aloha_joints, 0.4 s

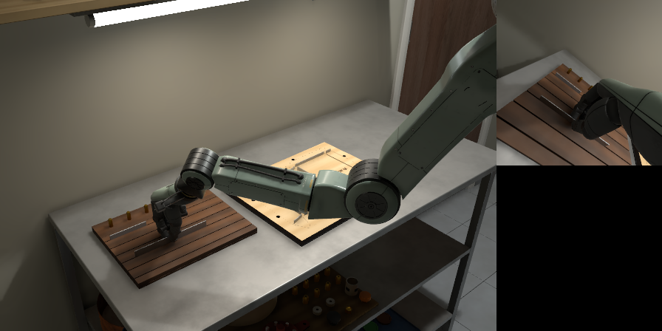R joints -40 23 73 -23 -66 40, 613 371 40, 0 0 -100, 100 7 0, 0, tips 19 47 148, 31 64 149, 8 64 149, -13 49 74. Torso joints 737. Camera -299 771 798, 71 -49 -50, -57 -82 -1
[-0.697, 0.400, 1.274, -0.401, -1.157, 0.692, 0.00, 0.019, 0.047, 0.148, 0.031, 0.064, 0.149, 0.008, 0.064, 0.149, -0.013, 0.049, 0.074, 0.737]

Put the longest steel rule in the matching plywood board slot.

[-0.697, 0.401, 1.331, -0.392, -1.211, 0.668, 0.00, 0.020, 0.056, 0.145, 0.030, 0.059, 0.148, 0.008, 0.059, 0.147, -0.013, 0.050, 0.070, 0.737]
